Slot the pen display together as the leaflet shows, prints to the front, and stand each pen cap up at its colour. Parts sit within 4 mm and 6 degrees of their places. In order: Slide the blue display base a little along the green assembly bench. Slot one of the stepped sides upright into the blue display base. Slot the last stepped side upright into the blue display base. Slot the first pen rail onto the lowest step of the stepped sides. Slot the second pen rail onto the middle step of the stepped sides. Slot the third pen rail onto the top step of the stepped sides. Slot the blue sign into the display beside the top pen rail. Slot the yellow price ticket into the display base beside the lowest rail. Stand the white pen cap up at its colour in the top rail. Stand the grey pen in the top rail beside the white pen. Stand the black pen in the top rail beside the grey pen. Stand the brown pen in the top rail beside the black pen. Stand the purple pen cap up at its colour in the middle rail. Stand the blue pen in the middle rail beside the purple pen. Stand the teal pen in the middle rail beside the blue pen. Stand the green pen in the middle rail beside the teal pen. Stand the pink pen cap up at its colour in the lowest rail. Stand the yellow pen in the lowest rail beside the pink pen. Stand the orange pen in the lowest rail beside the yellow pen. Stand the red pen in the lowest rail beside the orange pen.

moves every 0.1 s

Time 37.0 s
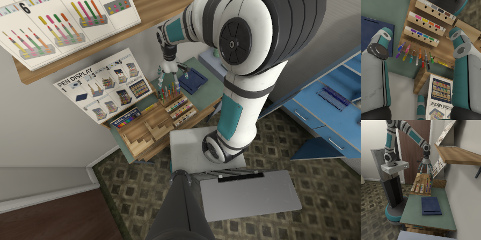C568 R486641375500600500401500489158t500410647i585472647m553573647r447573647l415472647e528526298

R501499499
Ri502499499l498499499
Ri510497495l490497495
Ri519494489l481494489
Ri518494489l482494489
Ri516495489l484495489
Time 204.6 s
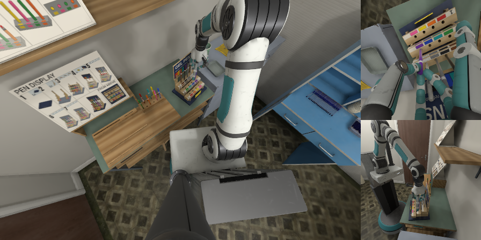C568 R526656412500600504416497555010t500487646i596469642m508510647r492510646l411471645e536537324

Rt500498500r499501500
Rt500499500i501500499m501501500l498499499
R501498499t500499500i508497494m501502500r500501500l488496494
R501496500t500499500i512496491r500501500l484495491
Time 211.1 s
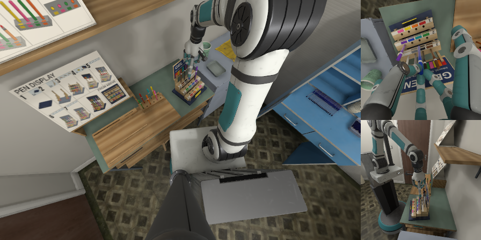C568 R517638402493600505411491545006t500490646i589471645m506510647r493509646l408470644e536529308

R524530516500516499500
R512527507501507499500
R504519501501502500500
R501509498
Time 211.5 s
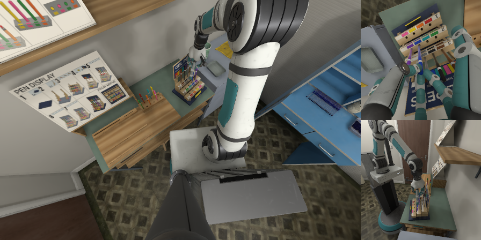C568 R521648405493600506416491554006t500490646i589471645m506510647r493509646l408470644e536532315

hold
R501499499
hold
hold
R500501498
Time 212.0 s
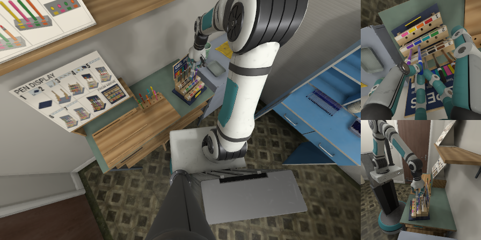C568 R521649405493600506416491554006t500490646i589471645m506510647r493509646l408470644e536532316

R499503498
R500503498t500507497m496494496l501500500
R501502498
R501503499
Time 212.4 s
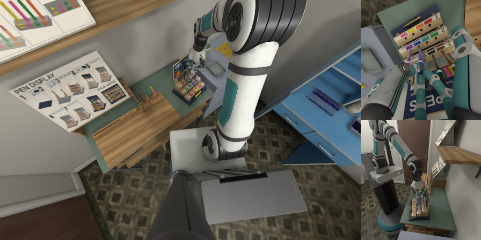C568 R520650405494600506416491554006t500490647i589471645m506509647r493509646l410470645e536532316

R501503499l502501501
R501502499
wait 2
R501499499
R501498499
R501497499
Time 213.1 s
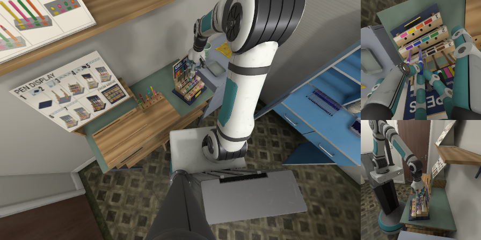C568 R520651405494600506416491554006t500490647i589471645m506509646r493509646l411471645e536533316

R501495499t500505497i501500499m497496498r502496498l498500499
Ri503499498l497499498
Ri504498498l495498498
Ri505498498m497496497l496498498
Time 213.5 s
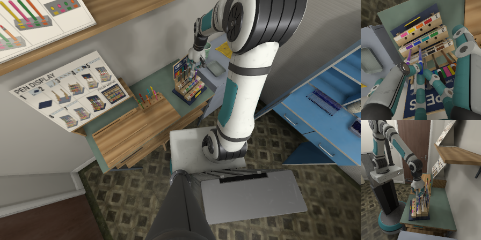C568 R520650405494600506416491554007t500489647i591470644m506509647r493509647l409470644e536532316

hold
R502499499
R504499497
R506500494r503496498l499500499
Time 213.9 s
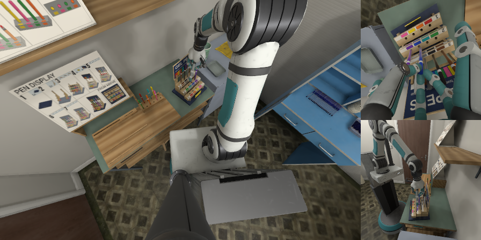C568 R521650405494600506416491554006t500489647i595469643m506509646r493509647l406469643e536532316

R505501495
R503502498
R502503500
R501503500
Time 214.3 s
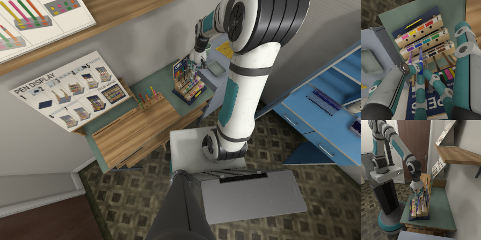C568 R522651404493600506416491554006t500490647i595469643m506509646r493509647l406469642e537532316

hold
Rt500506497r504496497
R501501498t499507496i499501500m497495497l502501501
Ri498501501r505495496l503501502
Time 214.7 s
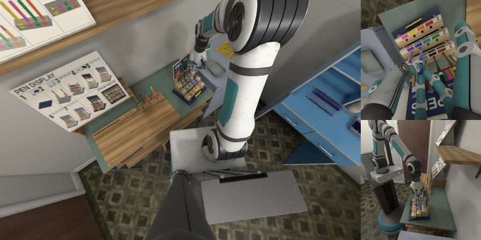C568 R522651404493600506416491554006t500490647i594470643m506509646r493509647l406469642e537532316

Ri497501501l504501502
R501499499i496501502
R501498499m496495497l503501501
R501497499
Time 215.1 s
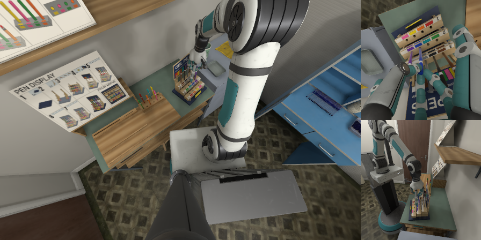C568 R522651404494600506416491554006t500490647i590471645m507509646r493509647l410471644e537532315

R501495499
hold
hold
hold
R502500499
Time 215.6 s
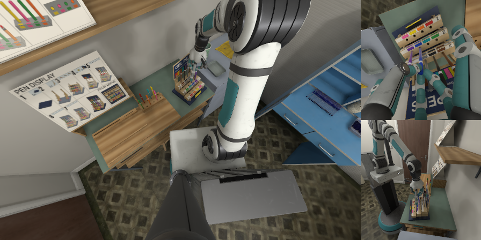C568 R522650404494600506416491554006t500490647i590471645m506509646r493509647l411471645e537532315

hold
R502501498
R502502498
R501503499
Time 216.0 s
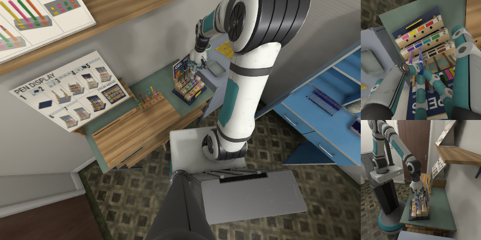C568 R522651404494600506416491554006t500490647i590471645m506509646r493509647l411471645e537532315

R501503499
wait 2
R501499499
hold
R501500500
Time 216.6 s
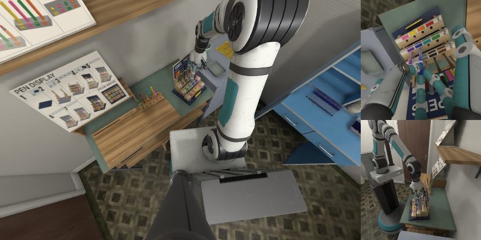C568 R522652404494600506416491554006t500490647i590471645m506509646r493509647l411471645e537532316

R498501503498500497500
R496503506496500495500
R496506505497500496500
R499507501499500498500
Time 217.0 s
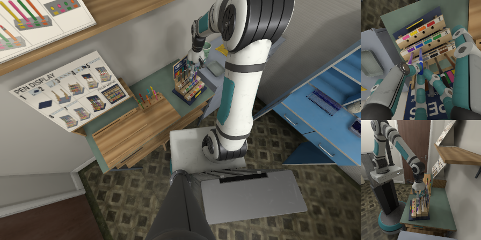C568 R521654405499600502416498554006t500490647i590471645m506509646r493509647l411471645e535535320

R501505498500500498500
R502504498500500498500
R501502499
hold
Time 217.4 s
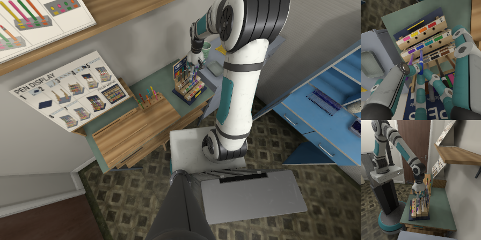C568 R521656405501600501416500554006t500490647i590471645m506509646r493509647l411471645e534536321

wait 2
Rt500504498m498497498r502497498
Rt500501500m500499500r500499500
Rt500499500m500501500r500501500
Rm501501500r500501500
Rt500499499r500501499
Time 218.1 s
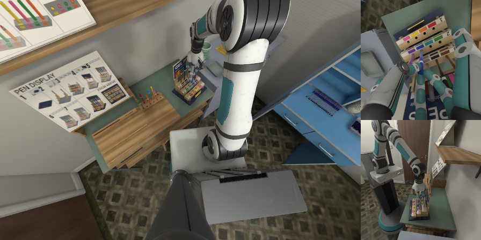C568 R521656405501600502416500554009t500488647i590471645m508510647r492510647l411471645e534536321

Rt500498499i502500499m501501499r499501499l498500499
Rt500496500m502503500r498503500
Rt500497500m501502500r499502500
Ri511496494l490496495
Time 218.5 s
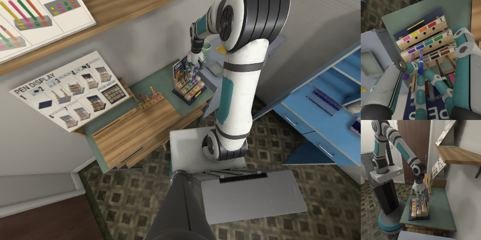C568 R521656405501600502416500554015t500485647i591471644m509512646r491512646l409471644e534536321

Ri515495491l488496493
R501498499i515495490l484495490
R500496499i510496492l486496490
R500492499i508497493l490496492
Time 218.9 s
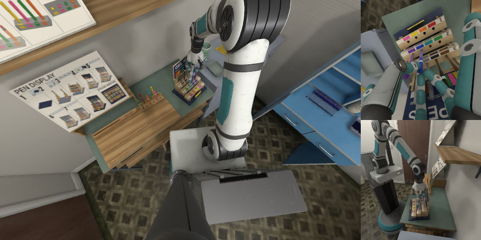C568 R521655405501600502416500554015t500485647i607465634m509512646r491512646l391465633e534535321

R501487499i506498495l494498495
R503482496500498500500i504499496
R506478490500494500500
R499475480500488500500
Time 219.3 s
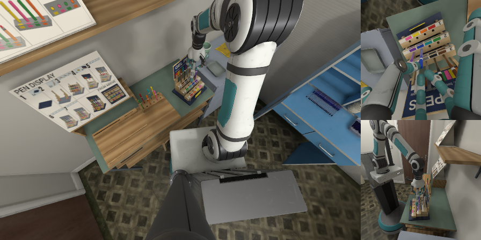C568 R522647402501600502413500549015t500485647i610464632m509512646r491512646l387464629e535533316

R483472469500482500500
R464474464500475501500i502499498
R449482465500467501500i502499498
R440491469500461501500
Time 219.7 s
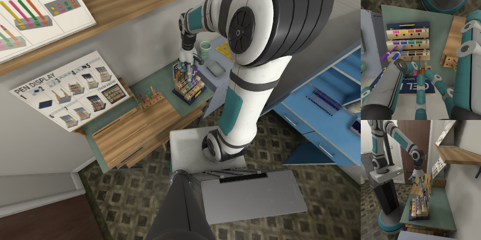C568 R504637389500600503400499508015t500485647i608465633m509512646r491512646l387464630e533527303

R436496473499458501500
R435500475498456501500
R435504477498455502500
R435511480499456502500
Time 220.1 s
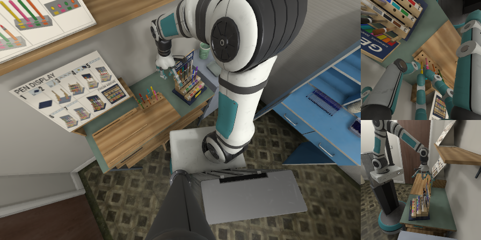C568 R475638378498600500417498445015t500485647i608465634m509512646r491512646l387464630e526527301

R436517484499458502500
R439527489498462501500
R444537495499468501500
R455542501499478502500
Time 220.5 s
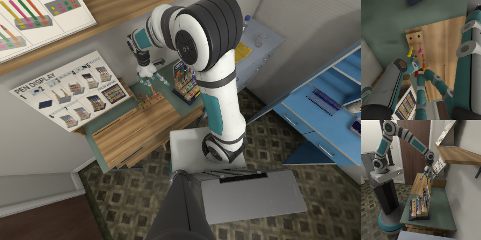C568 R450652374498600497456496410015t500485647i608465634m509512646r491512646l387464630e511535309

R468541506500489502500
R481535507500496501500
R491526505
R497515503
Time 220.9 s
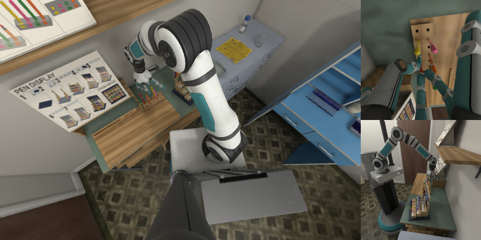C568 R442665376498600496462495408015t500485647i608465634m509512646r491512646l387464630e502544317

R501505501501500501500
hold
R501499499
hold
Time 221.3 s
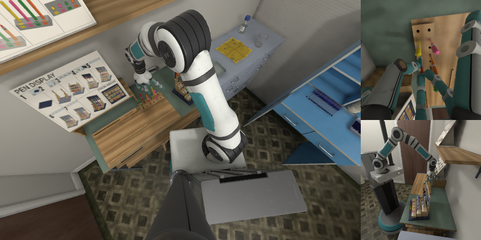C568 R442666377498600497462496407015t500485647i608465634m509512646r491512646l387464630e501545317

R501502499
R501507499
R501511499
R501511499
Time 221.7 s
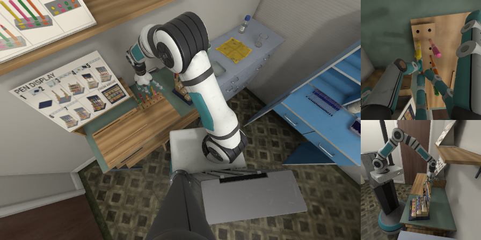C568 R442670377498600497462496408015t500485647i608465634m509512646r491512646l387464630e500546318

R501507499
hold
hold
hold
Rt500504500i505499495m498497500r502497500
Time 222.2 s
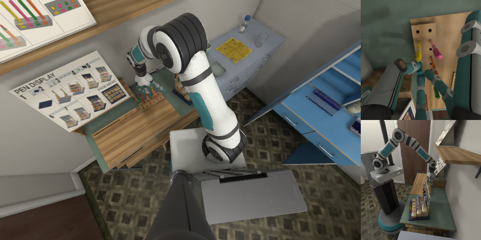C568 R442671377498600497462496408015t500485647i608465634m509512646r491512646l387464630e500547319

Rt500505500m497496500r503496500
Rt500505500
Rt500505500m497496500r503496500
Rt500502499m499498499r501498499
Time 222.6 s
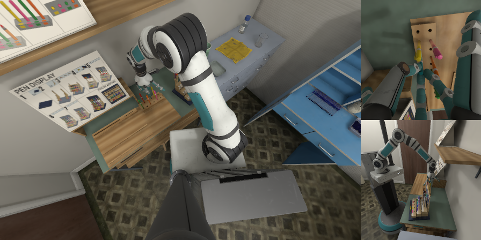C568 R442671377498600497462496408007t500489648i609465633m507510648r493510648l387464630e500547319

Rt500505497i503499497m497496497r503496497l501500501
Rt500507495i499500501m496494495r504494495l505501504
Ri496501503l508502506
Rt500508495i495502504m496494496
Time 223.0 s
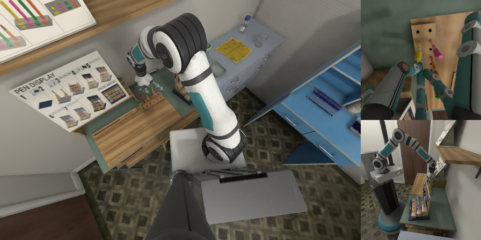C568 R442671377498600497462496408006t500489647i606466636m507509646r493509646l393465634e500547319

Rt500508496i494502504r504495497l506502505
Ri494502504l506502504
R501498500i494502504l506502504
R501495500i493502504l506502504
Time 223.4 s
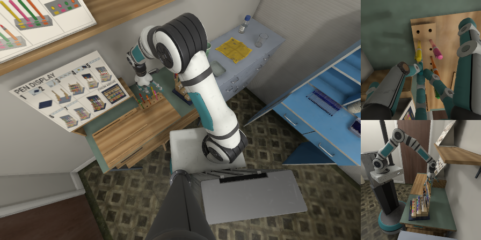C568 R442671377498600497462496408006t500490647i599468640m507509646r493509647l400467639e500547319

R501490499i493502504l506502504
R501482499m495495497l507502504
R501474499i495501503l507502504
R502464499502501503500
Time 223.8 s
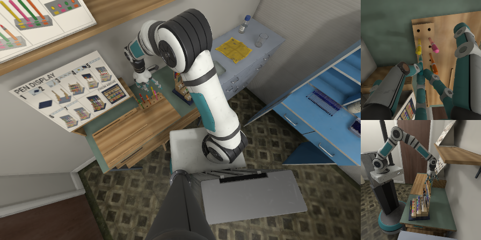C568 R442662377497600497462496408006t500490647i593470644m506509647r493509647l407470644e502544317

R505454498505502507500i497501501r505494496l504502502
R512446499508506511500
R521442501510513513500
R533444503507520513500i499500500m496494496
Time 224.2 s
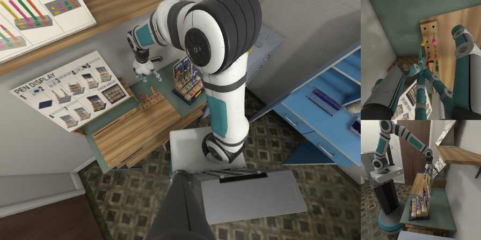C568 R448639378481598511449500414006t500490647i590471645m506509647r493509647l410471645e516531304

R549454505501528510500
R561467509495535508500
R569482510492540507500
R573493510491542507500
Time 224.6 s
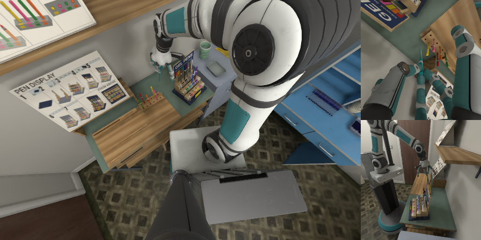C568 R474627382476596516413486453006t500490647i589471645m507509647r494509647l411471645e532524291

R574499510491543507500
R574501511491542506500
R573505513490541505500
R566514517489537500500
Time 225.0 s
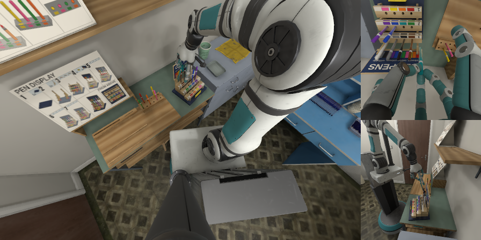C568 R505628388477596518404475515006t500490647i589471645m507509647r494509647l411471645e538522287

R550530524486530492500
R530540529485522487500
R509540526489513489500
R496533517494507493500
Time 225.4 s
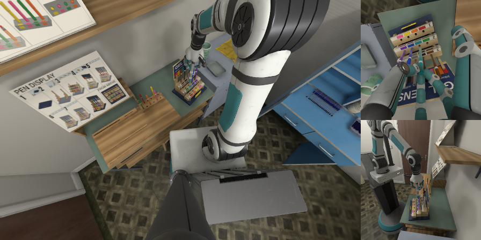C568 R516644397494600504411493544006t500490647i589471645m507509647r494509647l411471645e536528306

R495521506498506496500
R499511500500506499500
R501504499
R501501499500501500500
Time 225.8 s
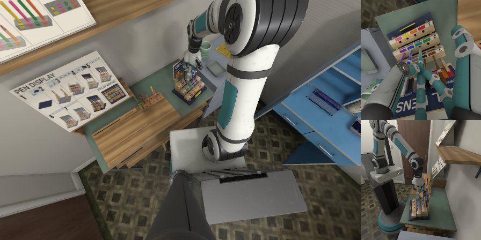C568 R515649399497600503413495550006t500490647i589471645m507509647r494509647l411471645e534531313

R501500500
hold
hold
R502501498
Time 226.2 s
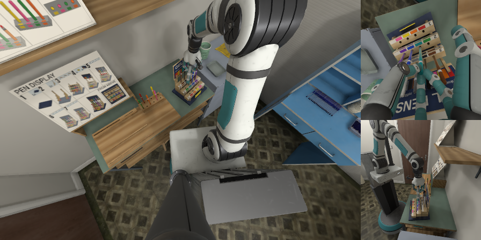C568 R515649399497600503414496550006t500490647i589471645m507509647r494509647l411471645e534531313

R502502498
R502503499
R501503499
R501503499
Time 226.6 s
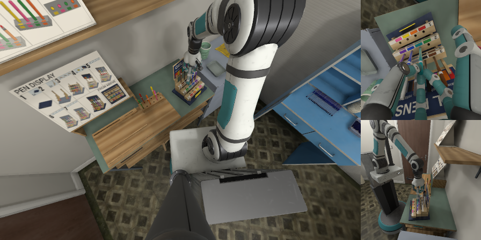C568 R515651399497600503414496550006t500490647i589471645m507509647r494509647l411471645e534531313

R501503499
hold
hold
hold
R501502499
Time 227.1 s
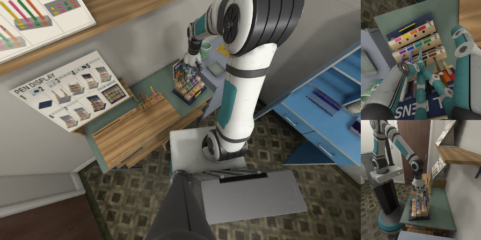C568 R515652399497600503414496550006t500490647i589471645m507509647r494509647l411471645e534532314

R501505500500500499500
R501507500
R501507499500500498500
R502506499500500498500
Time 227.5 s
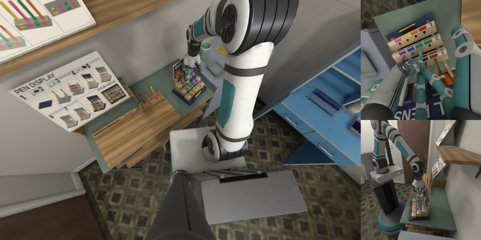C568 R515655399499600503413498550006t500490647i589471645m507509647r494509647l411471645e533533316

R501504499500500498500
hold
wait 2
Rt500504498m497498498r502497498
Rt500500499m500499500r500499500
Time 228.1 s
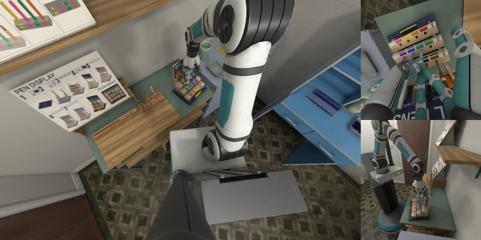C568 R515656399501600503413499550007t500489647i589471645m507509647r493509647l411471645e532533317

Rt500499500m500501500r500501500
Rm501501500r500501500
Rt500499500r499501500
Rm501501500r499501500
Rt500497500m502503500r498503500
hold
Ri511497494m501502500r499502500l489496494
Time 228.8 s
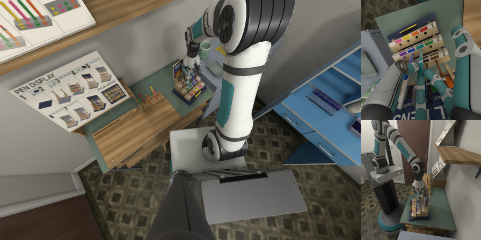C568 R515656399501600503413499550014t500485647i589471645m509512647r491512647l411471645e532533317

Ri516495491l487496492
R501498499l484495490
R501496499i512496492l488496491
R501491499i510497492l490496492
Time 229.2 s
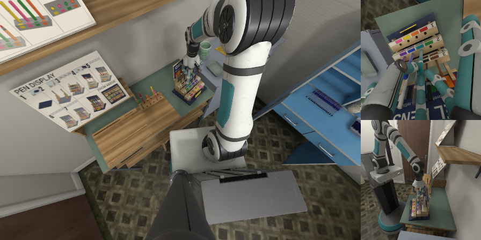C568 R515655399501600502413499550015t500485647i605466636m509513647r491513647l395466636e533533316

R501486499l493497494
R499479498500499500500l495498496
R494472495500497500500i502499498
R482468488500492500500l499500499
